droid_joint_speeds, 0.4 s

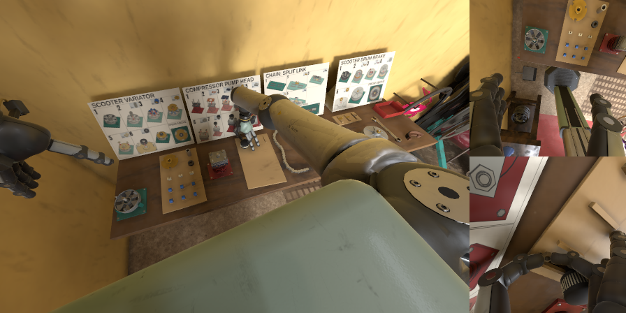R joints 74 10 -133 19 -60 41 -96, 640 -298 10, -13 8 -99, -87 -48 7, 7, tips 0 -14 128, 23 93 137, 0 11 130, -23 89 140. L joints 153 45 -130 126 -74 38 -109, 414 250 422, 0 0 -100, 0 -100 0, 126, tips 0 76 145, 23 -74 147, 0 -74 147, -23 -74 147. Torso joints 863. Base. Head -23 57. Camera 120 -26 737, 50 -21 -84, -39 -92 0

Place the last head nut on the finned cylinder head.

[0.29, 0.38, 0.65, 0.67, -0.41, -0.66, -0.14, 1.00, 0.000, -0.001, 0.000, 0.000, -0.006, 0.004, 0.000, 0.002, 0.002, 0.000, -0.011, 0.005, 0.01, 0.01, 0.00, 0.01, 0.00, 0.00, 0.01, 0.00, 0.000, 0.000, 0.000, 0.000, 0.000, 0.000, 0.000, 0.000, 0.000, 0.000, 0.000, 0.000, 0.001, 0.000, 0.000, 0.000, 0.00, 0.00]
